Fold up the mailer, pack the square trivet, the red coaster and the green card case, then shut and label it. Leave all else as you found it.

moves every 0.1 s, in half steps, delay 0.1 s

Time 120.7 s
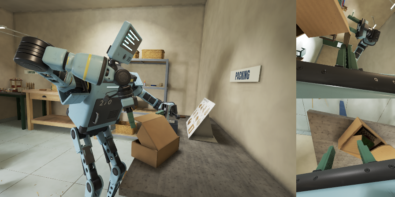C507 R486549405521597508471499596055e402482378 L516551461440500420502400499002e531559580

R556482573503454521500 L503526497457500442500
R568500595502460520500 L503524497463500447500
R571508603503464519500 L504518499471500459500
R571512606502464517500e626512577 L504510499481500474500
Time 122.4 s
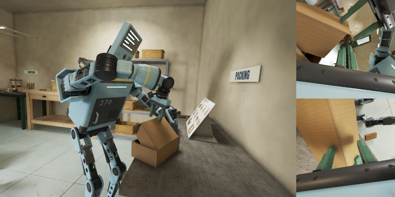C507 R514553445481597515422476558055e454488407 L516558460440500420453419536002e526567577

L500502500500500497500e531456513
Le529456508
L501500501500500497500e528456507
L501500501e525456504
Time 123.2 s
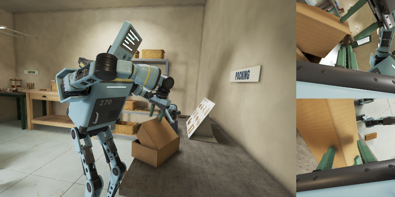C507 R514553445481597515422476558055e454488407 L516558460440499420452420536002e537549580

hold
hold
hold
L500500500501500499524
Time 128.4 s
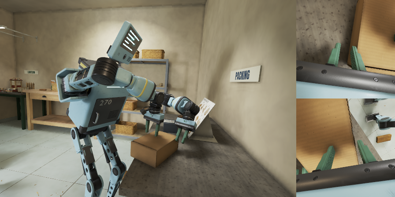C507 R510577446492600506420490559056e454493404 L547581433460579453421497562026e541537531

R499512501504500504500
hold
hold
R499494501501500504460 L511482509
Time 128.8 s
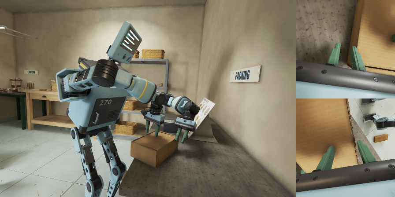C507 R510578446491599508420488559056e454495404 L547581433460579453421497562026e541537531

R497474497501500504460e496482501 L523462519e513474518
R494454479501504501460 L533442533496498493500
R491446454500506500461 L529436544491498484500
R487460433500508500500 L516448547486498472500
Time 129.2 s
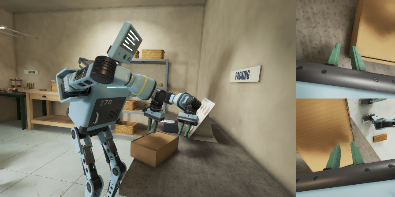C507 R509571443489599508422487561018e453491403 L552572439464579451421502561026e544533536

R486478420501510501500 L501468545480496464500
R485484410501512501500 L492478548476496457500
R486482405500512500500 L486478553474496451500
R483482402500512500500e456492467 L481476553473496446500e494490606
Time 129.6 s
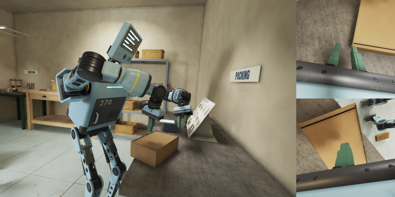C507 R506565425490599510427486567000e444489395 L553565449489578438424534556026e547530556

R483484404500512500500 L471484545472496449500e489492592
R485484410499512501500 L463496537474498454500
R485486413499512501500 L459504529476498454500e476544554
R486486417500510500500 L458506522476498454500e469572540
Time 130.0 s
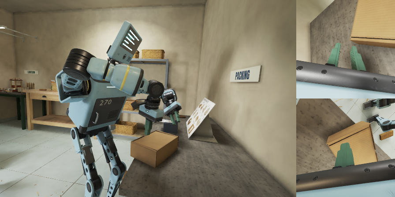C507 R502562405490599510433486573000e435489388 L546562459517562423442569543026e545530576

R488486419499510499500 L454510521475496455500e459588532
R485484413500510500500 L458510519476496459500e455582528
R483480396500512500500 L464508517480496464500
R482482386499514501500 L474504510487498474500
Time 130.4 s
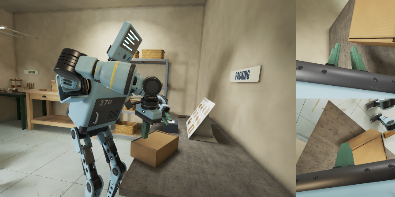C507 R499558385492599512439486578000e429489384 L536564464535539415467590528026e537547584

R481482382499516501500
R482482394500514500500
R485486419499510499500 L503502500500498500500
R492490447497506500500
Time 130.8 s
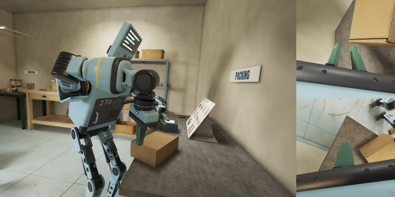C507 R495554362493599513448485584000e427493383 L534564464539533414474594524026e533552586

R498496477 L500500500
hold
hold
hold
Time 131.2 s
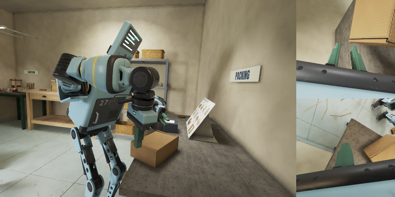C507 R494553357493599512450486585000e429494383 L534564464540533414474594524026e533552586

B495501508
B486503522
B476505538
B468507552
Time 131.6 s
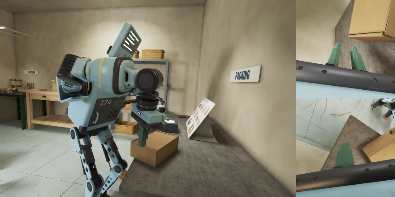C507 R499554363492599512446486583000e431494385 L534564472543533416473593523026e529552591

B461507562
B458507567
B458507567
B461507562
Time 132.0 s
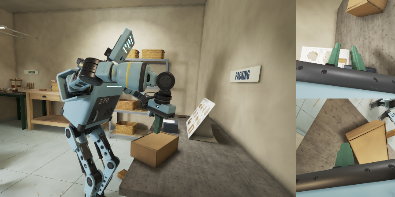C507 R513553394490599510431486571000e442494402 L527564508558533426469594517026e503552622

B466507555
B474505543
B485503526
hold
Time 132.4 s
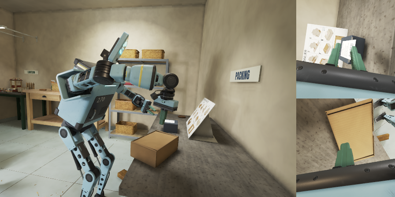C507 R520553421489599508421487560000e450494419 L517564535569532435467594512026e473552645

hold
hold
hold
hold
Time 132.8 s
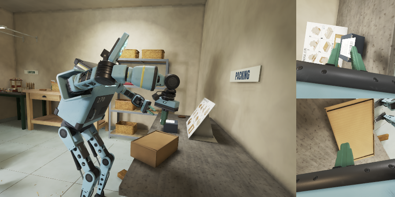C507 R522554421489599508421486560000e451494420 L518564535569533436467594512026e470552647

hold
hold
hold
hold
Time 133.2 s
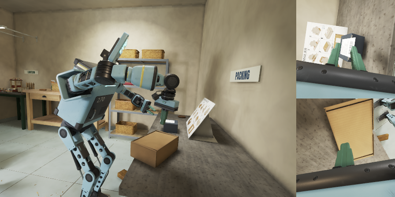C507 R521553421489599508421486560000e451494420 L517564535569533436467594512026e470552647

L500502500
L507512499500500494500
L516524496498500489500
L526538495495500480500
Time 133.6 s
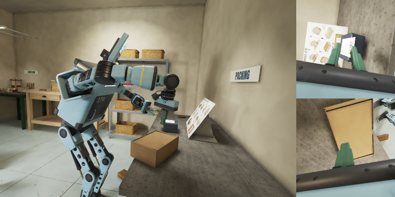C507 R521553421489599508421486560000e451494420 L518566535570531436470595512026e470553647

L534546496495500474500
L536550494495500474500
L536544494495500477500
L534532493496500484500
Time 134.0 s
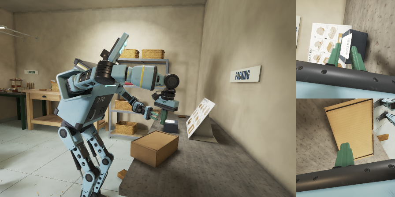C507 R521553421489599508421486560000e451494420 L526576534574516435486599508026e464562644

L531516493498500491500
L526506495
L517502498
L510498499
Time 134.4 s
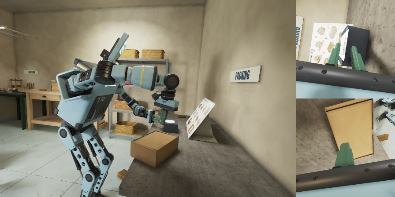C507 R521553421489599508421486560000e451494420 L532579533575510435492599507026e462567640

hold
hold
hold
L500500500500500500474
hold
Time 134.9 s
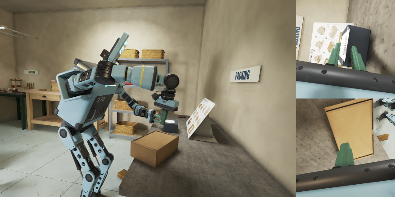C507 R521553421489599508421486560000e451494420 L533579533575510435492599507026e463567640

hold
hold
hold
hold
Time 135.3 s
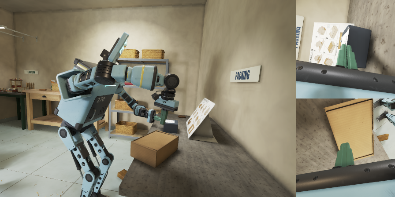C507 R521553421489599508421486560000e451494420 L533578533575510435492600506000e463567640

hold
L499500501503500503500
L496494501503500506500
L493484501505500509500
L490472501505500512500
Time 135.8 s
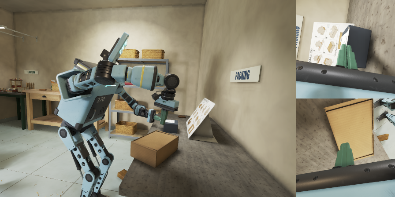C507 R521553421489599508421486560000e451494420 L532578533575511435490599506000e463566640

L489464502502500514500
L483458505502500517500
L477450505505500517500
L472448502505500517500
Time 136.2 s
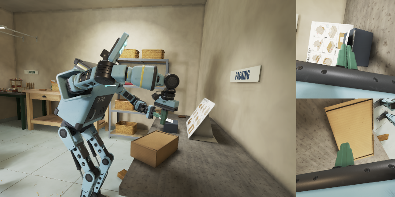C507 R521553421489599508421486560000e451494420 L529571533573520435480598508000e469558643

L471450495503502519500e531456504
L473458471505504517500e540468482
L479470433505508514500e553488443
L483480399505514514500
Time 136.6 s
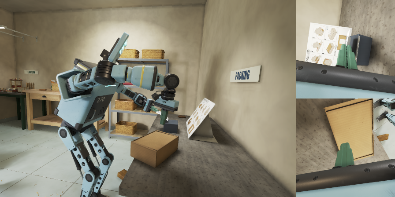C507 R521553421489599508421486560000e451494420 L523560531569532435468594512000e476550643

L488488381505516514500
L487490373507516513500
L486490372507516513500
L485490375505514514500
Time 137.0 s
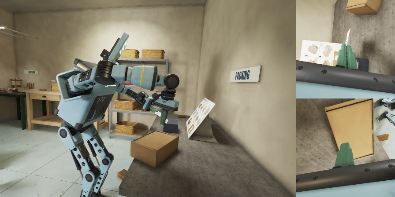C507 R521553421489599508421486560000e451494420 L520557507557542430460589520000e489550621

L487490373505514514500
L487490373505516512500e523468383
L488490375505516512500
L487490376505516514500
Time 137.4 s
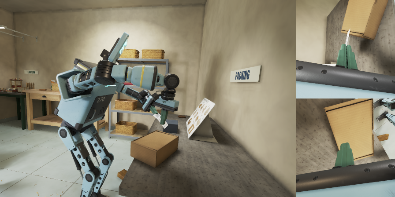C507 R521553421489599508421486560000e451494420 L517555479545550426454584529000e496545595

L487490373505516514500
L487490376505516512500
L487490379505516512500
L489492393502512511500
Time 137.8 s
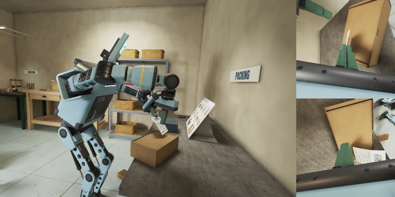C507 R521553421489599508421486560000e451494420 L514553451530557424450578539000e495536569

L492492415502510509500
L497494446503506506500
L501496477500502503500
hold
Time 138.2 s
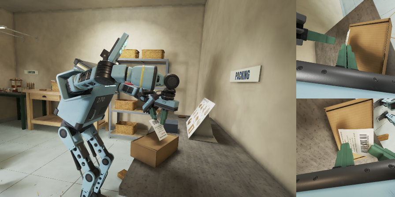C507 R521553421489599508421486560000e451494420 L512551432519562424449573546000e487529549

hold
hold
hold
L501512499
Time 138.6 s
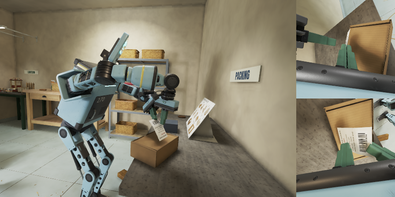C507 R521553421489599508421486560000e451494420 L512551432519561423448573545000e487529549

R500506500 L501522501
R499522501 L494532505
R498538504 L488538511
R498554504 L482540513
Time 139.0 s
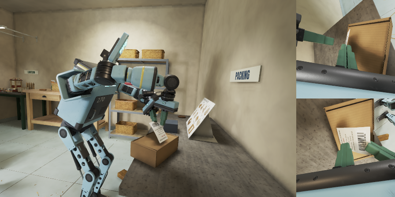C507 R521555421489599508421486560000e451495420 L512556432519561423448573545000e486532550

R497562506 L480540516
R498550504 L481540515
R498536504 L485538511e501518516
R497534503 L490536507
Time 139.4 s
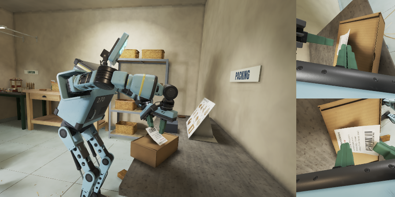C507 R521567422489599508421486559000e451500419 L508564435519561423448573545000e487538554

R497540503 L491532505
R499542501 L496526504
R499536501 L499514501
R499528501
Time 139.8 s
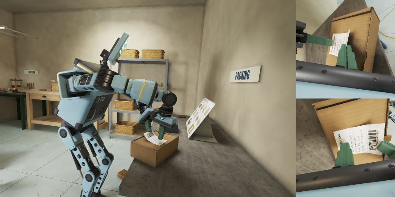C507 R520575423489599508421486560000e451504418 L506571437519561423448573545000e486542556

R499518499
hold
hold
L500500500501500499512
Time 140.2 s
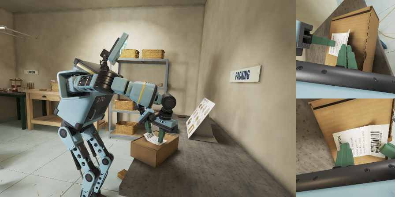C507 R520578423489599508421487559000e451505418 L506572437519561423448573545000e486542556

L500498500
hold
R499510499 L501496499
R496502501 L494490505
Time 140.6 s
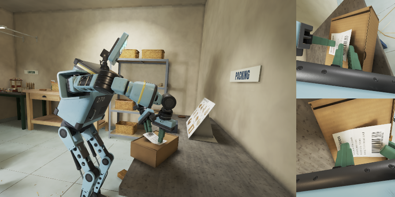C507 R520578423489599508421487559000e451505418 L505571437520561423449573545012e486542556

R491494505 L488484514500500503500
R475488517 L492476529503500506500
R463484528 L501470543507500507500
R468496524 L530470559511500512500
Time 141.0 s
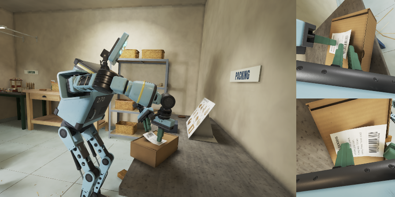C507 R518577425489599508421486559000e449503416 L504568440518562424447572546012e488541559

R478514515e488492490 L558474575515500519500
R491516508 L573476585516500523500
R497504506 L574474587517502525500
R487488512 L573472585517502525500
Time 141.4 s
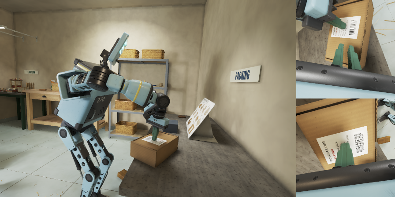C507 R513578428489599508421487560000e446501413 L514562455511571430439560552012e495536569

R474478519 L570472582516500523500
R466480523 L559476570515500519500
R468492524 L546482553512500516500
R478512515 L527490529
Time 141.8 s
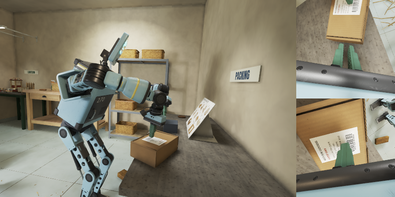C507 R508575432489599508421487560000e442498410 L529556473497580439431542559012e498529574

R491524505501500501500 L511498512503500503500
R499520501
R501504501
R500488500
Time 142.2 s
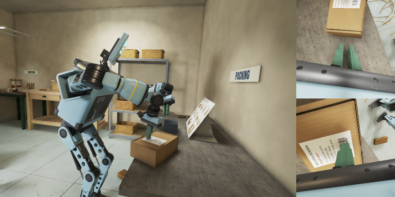C507 R505578434489599508421486559000e441499409 L533555477493581442429537560012e498527574

R500478500
R500484500
hold
hold
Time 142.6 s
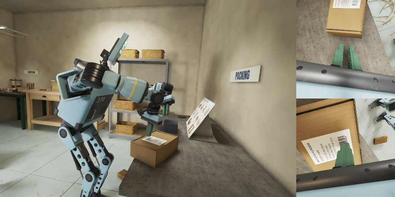C507 R505575434489599508421486559000e441498409 L533555477494581442429537560012e498527574

R499482499500500500540 L512496513500500500540
R493464493500500500540 L526492528500500500540e506486516
R480448475500500500540 L542486546500500500540
R462442453500500500540 L551484556500500500540
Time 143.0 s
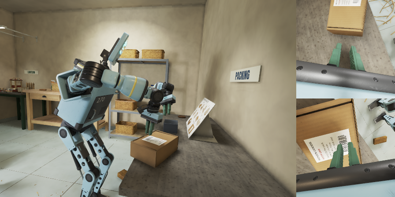C507 R505571433489599508421486560020e439496408 L535554480494581442429537560029e499526576

R448444431500500500540e434476463 L551484556500500500537
R438448418500500500531e422482460 L547484549
R433452415e418492461 L530490532
R436454418e425504466 L515494516
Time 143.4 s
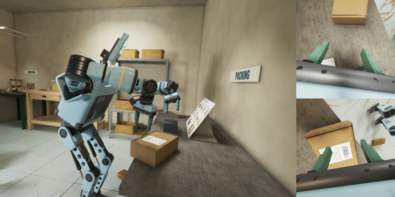C507 R494559420489599508421487560078e425491401 L546551491494581442429537560081e500523580

R448464434e440516473
R464472452
R481488477
R496494493
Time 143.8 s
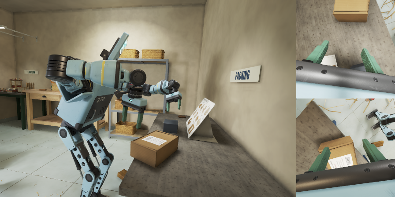C507 R482551405489599509421486560080e412493395 L548550494494581442429537560081e501522581

R500500500
hold
L500500500
hold
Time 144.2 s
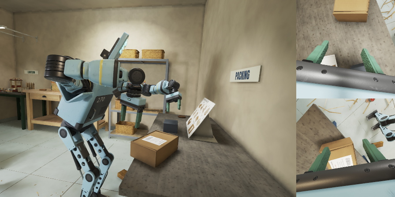C507 R482550405489599508421486560080e411493394 L548550494494581442429537560081e501522581

hold
hold
hold
hold
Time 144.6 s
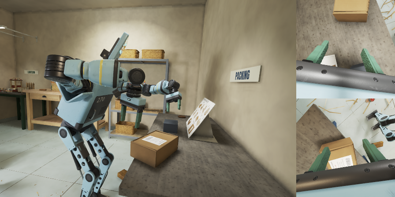C507 R482550405489599508421486560080e411493394 L548550494494581442429537560081e501522581

hold
hold
hold
hold
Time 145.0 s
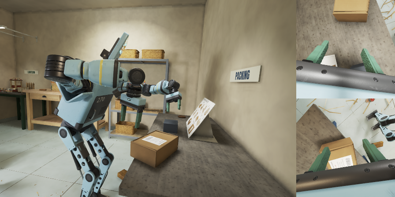C507 R482550405489599508421486560080e411493394 L548550494494581442429537560081e501522581

done
